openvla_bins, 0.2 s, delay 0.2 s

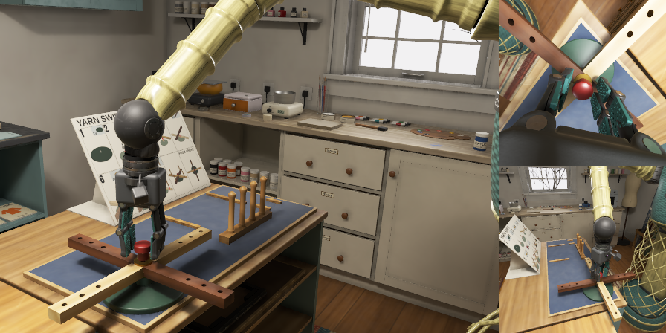R -202 147 924, -4 96 29, -99 -7 10, 44. Base. Camera 525, 4 -96 -28

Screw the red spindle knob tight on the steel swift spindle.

128 128 128 131 51 105 99 128 128 128
